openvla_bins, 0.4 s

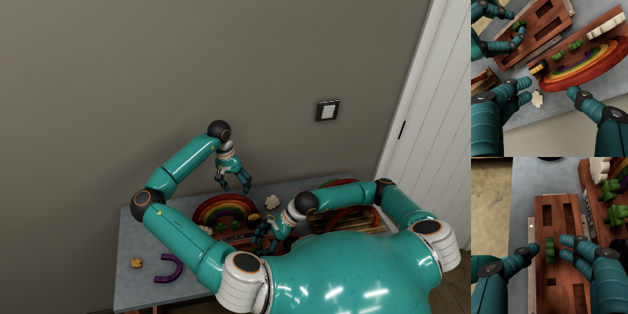R 77 297 1149, -59 67 45, -18 -65 74, 27, tips 0 -22 145, 12 22 147, -12 21 146. L 0 108 1169, 21 78 58, -90 -9 44, 48, tips 0 33 145, 12 -32 147, -12 -32 146. Base. Camera 1016, -1 -78 -63

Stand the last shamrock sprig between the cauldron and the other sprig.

127 109 113 128 128 128 60 128 128 128 128 128 128 128 128 128 120 129 204 118 44 85 98 128 128 128 128 128 128 128 128 128 128 128 128
